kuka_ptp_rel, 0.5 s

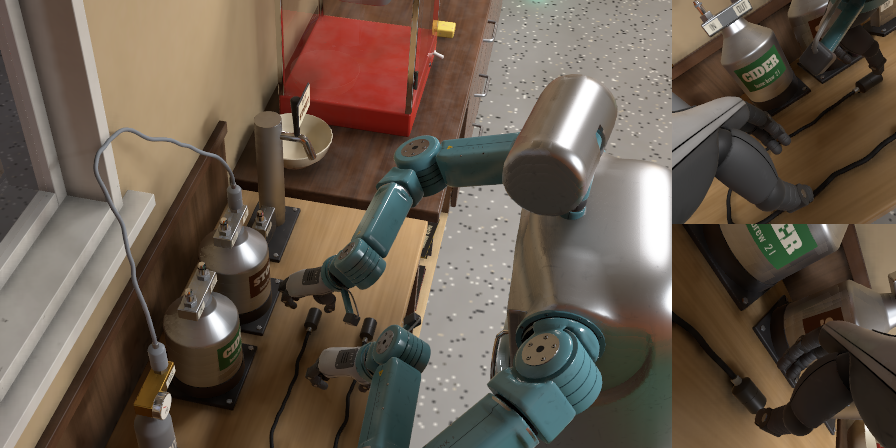R joints 75 17 -87 101 25 -101 72, 519 -82 816, 0 -34 -94, 100 0 0, 51, tips 15 14 124, 21 80 125, 4 80 126. L joints 65 47 -82 138 24 -82 93, 411 101 841, 0 -24 -97, -100 1 0, 52, tips 15 -13 124, 21 -81 125, 4 -80 126. Torso joints 245. Base. Camera 196 1080 2148, 17 -71 -68, -97 -24 1

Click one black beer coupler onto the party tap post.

R: PTP_REL {A1 -2.07, A2 -0.26, A3 -2.71, A4 -3.38, A5 -2.28, A6 4.11, A7 1.43}
R: GRIP(40.8)
R: SET_thumb({thumb_x -0.1, thumb_y 4.9, thumb_z 0.0})
R: SET_index({index_x -0.1, index_y -5.1, index_z 0.0})
R: SET_middle({middle_x 0.0, middle_y -5.0, middle_z 0.0})
L: PTP_REL {A1 0.03, A2 0.01, A3 0.05, A4 0.06, A5 0.05, A6 -0.06, A7 -0.01}
L: GRIP(52.0)
